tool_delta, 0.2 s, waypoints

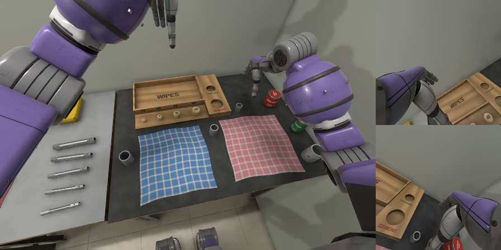R 238 400 463, 1 100 4, -3 -4 100, 96, tips 15 -12 123, 21 106 124, 4 106 125, -13 107 122. L -51 208 447, 0 100 0, 20 0 -98, 96, tips 15 12 123, 21 -106 124, 4 -106 125, -13 -107 122. Base. Head -11 56. Camera 557, 0 83 56, 100 0 0

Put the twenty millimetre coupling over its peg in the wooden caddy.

R506495504504501499500t500500500i500500500r500500500 L500500501 B500500500
